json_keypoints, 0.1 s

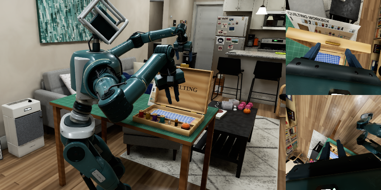R 322 -342 300, 30 13 -94, -95 5 -30, 22. L 617 225 389, 34 33 -88, 70 -72 0, 80. Base. Camera -38 -1190 594, 25 92 -29, 97 -25 3
{"right": {"points": [285.4, -357.9, 412.8, 341.4, -342.9, 305.7, 301.7, -340.7, 293.3]}, "left": {"points": [576.5, 185.6, 495.2, 652.0, 188.8, 389.3, 581.9, 260.7, 389.2]}, "base": [0.0, 0.0, 0.000]}

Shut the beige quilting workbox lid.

{"right": {"points": [285.3, -357.8, 412.8, 341.4, -342.8, 305.7, 301.6, -340.6, 293.4]}, "left": {"points": [579.2, 189.8, 486.2, 654.7, 193.1, 380.3, 584.6, 265.0, 380.2]}}
